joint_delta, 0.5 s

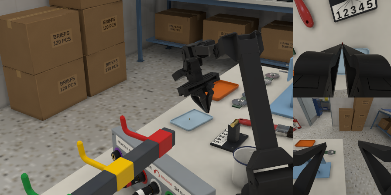R joints -57 -71 146 63 69 110, 267 -478 295, 95 7 -31, 10 -99 8, 66. L joints 32 34 73 13 85 18, 428 184 61, -28 -8 -96, 20 97 -14, 2. Camera -187 1095 610, 63 -65 -42, -73 -69 -3

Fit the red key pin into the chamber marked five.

L454466576618592044498
